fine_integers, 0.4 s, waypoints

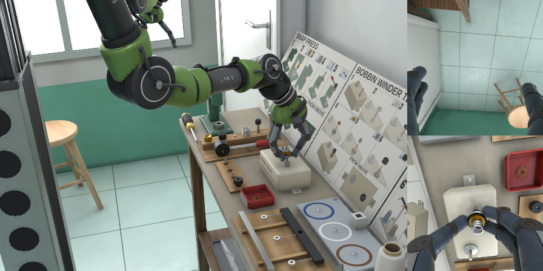R 531 1 94, -2 0 -100, -100 0 2, 18, tips 0 -18 145, 12 18 146, -12 16 147. L 284 730 223, 0 0 -100, -100 0 0, 126, tips 0 75 145, 12 -74 147, -12 -74 147. Base. Camera 123 -1092 689, 16 89 -42, 98 -20 -6
53146,56,9444,22159,-22068,-208,1775,0,-1773,14540,1152,1795,14644,-1151,1629,14740,28419,72989,22275,22196,-22193,4,12610,0,7519,14543,1152,-7410,14652,-1151,-7410,14652,0,0,0

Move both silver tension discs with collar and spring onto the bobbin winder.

53141,51,8606,22240,-21970,-223,389,0,-1504,14493,1151,1676,14590,-1152,1328,14597,28446,72965,22313,22206,-22203,3,12610,0,7519,14542,1151,-7410,14652,-1152,-7410,14652,25,28,2
